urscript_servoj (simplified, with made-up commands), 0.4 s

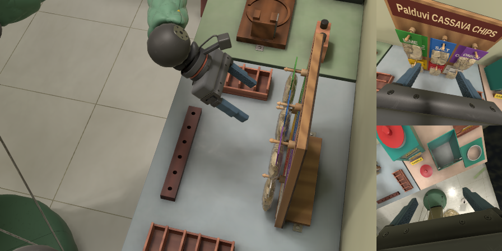R joints 131 50 -108 105 -61 98 -127, 693 -257 1228, 0 0 -100, 0 -100 0, 110. L joints 86 74 -81 136 41 -79 76, 696 363 1021, 79 16 -59, 19 -98 0, 86. Torso joints 564. Base. Camera 902 -349 1950, -25 52 -81, 90 43 -1
right: servoj([2.2951, 0.8650, -1.8803, 1.8279, -1.0705, 1.7028, -2.2178])
right: rq_move(0)
left: servoj([1.5007, 1.2868, -1.4082, 2.3670, 0.7162, -1.3818, 1.3275])
left: rq_move(55)
set_torso([0.564])
set_base([0.000, 0.000, 0.0000])

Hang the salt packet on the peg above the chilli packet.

right: servoj([2.2941, 0.8642, -1.8807, 1.8266, -1.0710, 1.7026, -2.2186])
left: servoj([1.4954, 1.2997, -1.4015, 2.4004, 0.7187, -1.3985, 1.3395])
set_base([0.000, 0.000, 0.0002])
